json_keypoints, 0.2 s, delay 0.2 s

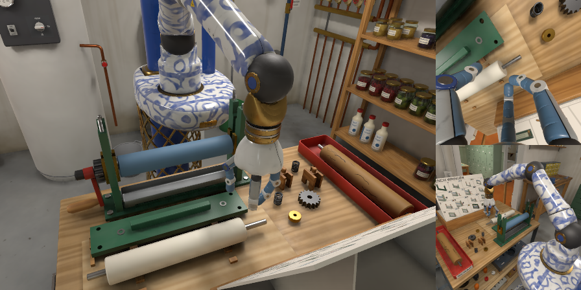R 625 -21 113, 0 -1 -100, 90 44 0, 35, tips 0 -58 146, 8 5 146, -8 5 147. Base. Camera 987 -261 519, -77 34 -54, 39 92 2
{"arm": {"points": [624.6, -20.3, 233.2, 599.9, -33.6, 113.3, 649.8, -9.4, 113.1], "thumb": [0.0, -57.8, 146.3], "index": [8.4, 4.9, 146.5], "middle": [-8.1, 5.3, 146.8]}, "base": [0.0, 0.0, 0.000]}

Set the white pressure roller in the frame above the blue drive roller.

{"arm": {"points": [635.3, -120.5, 239.7, 608.3, -125.9, 119.8, 662.5, -116.5, 119.7], "thumb": [0.0, -58.0, 146.3], "index": [8.4, 5.0, 146.4], "middle": [-8.9, 5.2, 146.6]}}
